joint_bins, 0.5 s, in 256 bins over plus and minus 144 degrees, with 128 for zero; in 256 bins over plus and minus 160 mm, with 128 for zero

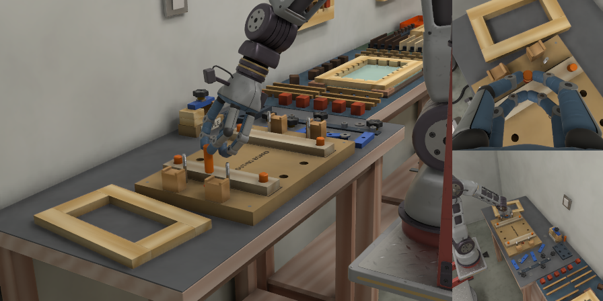R joints -12 2 135 46 30 4, 701 180 74, 25 43 -87, 87 -50 0, 10, tips 18 -12 146, 18 14 146, -18 4 142, -18 -5 142. Torso joints 324. Base. Camera -60 1215 531, 55 -77 -34, -82 -57 -5

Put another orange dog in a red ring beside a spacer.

128 130 129 132 126 123 0 128 128 128 128 128 128 128 128 128 128 128 128 128 128 128 128
